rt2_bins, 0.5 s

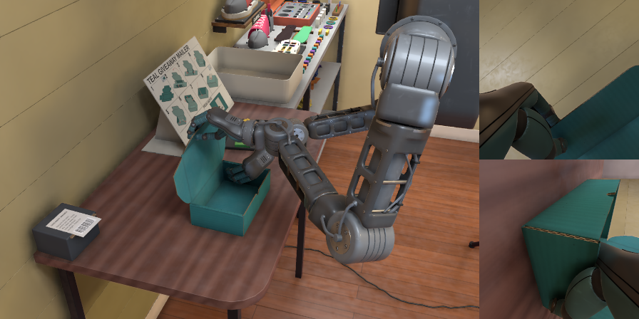R 487 -120 870, 81 -20 -55, 13 98 -17, 4, tips 16 39 123, 21 59 124, 5 58 124, -12 56 121. L 533 41 1089, 80 3 -60, -60 4 -80, 0, tips 14 -41 122, 19 -53 124, 4 -54 126, -13 -56 122. Base. Camera 71 1099 1741, 26 -80 -54, -95 -30 -2

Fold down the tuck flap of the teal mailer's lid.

0 128 128 128 128 128 128 255 128 128 128 128 128 128 128 128 128 128 128 128 152 127 90 126 102 127 255 128 129 128 127 128 129 128 129 127 128 127 128 128 128 128
